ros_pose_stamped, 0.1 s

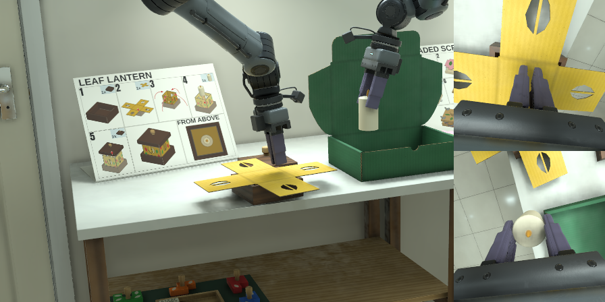R 50 -202 206, -6 30 -95, 98 19 0, 43. L 45 12 81, -3 -13 -99, -92 -39 8, 9. Base. Camera -1527 85 481, 97 3 -23, 2 -100 -6
right_pose: {position: {x: 0.0499, y: -0.2020, z: 0.2055}, orientation: {x: -0.628, y: -0.763, z: -0.100, w: 0.121}}
right_gripper: {position: 0.0434}
left_pose: {position: {x: 0.0447, y: 0.0119, z: 0.0809}, orientation: {x: 0.834, y: -0.548, z: 0.023, w: 0.062}}
left_gripper: {position: 0.0089}
base: {forward: 0.0000, left: 0.0000, turn_left: 0.000}

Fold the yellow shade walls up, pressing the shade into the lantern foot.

right_pose: {position: {x: 0.0499, y: -0.2024, z: 0.2061}, orientation: {x: -0.628, y: -0.763, z: -0.100, w: 0.121}}
right_gripper: {position: 0.0334}
left_pose: {position: {x: 0.0338, y: 0.0391, z: 0.0790}, orientation: {x: 0.833, y: -0.550, z: -0.019, w: 0.050}}
left_gripper: {position: 0.0479}
